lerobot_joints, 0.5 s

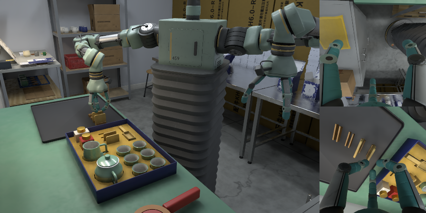R joints 58 75 -71 135 -138 104 147, 320 -341 997, 1 0 -100, 52 86 0, 22, tips 0 -19 146, 16 9 146, -17 10 147. L joints 123 75 -109 117 -118 121 -90, 376 403 1181, 0 0 -100, 0 -100 0, 142, tips 0 82 147, 71 -41 147, -71 -41 147. Torso joints 491. Base. Camera 1157 428 1456, -82 -43 -38, -47 88 0
{"right_j1.pos": 57.7, "right_j2.pos": 75.2, "right_j3.pos": -71.5, "right_j4.pos": 135.0, "right_j5.pos": -138.0, "right_j6.pos": 104.4, "right_j7.pos": 147.3, "right_grip.pos": 15, "right_thumb_x.pos": 0.0, "right_thumb_y.pos": -18.7, "right_thumb_z.pos": 146.5, "right_index_x.pos": 16.1, "right_index_y.pos": 9.3, "right_index_z.pos": 146.3, "right_middle_x.pos": -16.9, "right_middle_y.pos": 9.5, "right_middle_z.pos": 146.9, "left_j1.pos": 123.2, "left_j2.pos": 75.2, "left_j3.pos": -109.1, "left_j4.pos": 117.0, "left_j5.pos": -118.3, "left_j6.pos": 121.1, "left_j7.pos": -90.2, "left_grip.pos": 100, "left_thumb_x.pos": 0.0, "left_thumb_y.pos": 82.0, "left_thumb_z.pos": 146.6, "left_index_x.pos": 71.1, "left_index_y.pos": -41.0, "left_index_z.pos": 146.5, "left_middle_x.pos": -71.1, "left_middle_y.pos": -41.0, "left_middle_z.pos": 146.5, "t1.pos": 490.6, "forward.pos": 0.0, "left.pos": 0.0, "turn_left.pos": 0.0}

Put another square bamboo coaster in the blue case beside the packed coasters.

{"right_j1.pos": 52.6, "right_j2.pos": 83.7, "right_j3.pos": -71.7, "right_j4.pos": 135.5, "right_j5.pos": -135.6, "right_j6.pos": 95.3, "right_j7.pos": 145.3, "right_grip.pos": 15, "right_thumb_x.pos": 0.0, "right_thumb_y.pos": -18.5, "right_thumb_z.pos": 146.1, "right_index_x.pos": 15.5, "right_index_y.pos": 9.6, "right_index_z.pos": 146.0, "right_middle_x.pos": -16.8, "right_middle_y.pos": 9.4, "right_middle_z.pos": 146.9, "left_j1.pos": 123.0, "left_j2.pos": 75.1, "left_j3.pos": -109.1, "left_j4.pos": 116.8, "left_j5.pos": -118.3, "left_j6.pos": 121.0, "left_j7.pos": -90.2, "left_grip.pos": 100, "left_thumb_x.pos": 0.0, "left_thumb_y.pos": 82.0, "left_thumb_z.pos": 146.6, "left_index_x.pos": 71.1, "left_index_y.pos": -41.0, "left_index_z.pos": 146.5, "left_middle_x.pos": -71.1, "left_middle_y.pos": -41.0, "left_middle_z.pos": 146.5, "t1.pos": 490.6, "forward.pos": 0.0, "left.pos": 0.0, "turn_left.pos": 0.0}
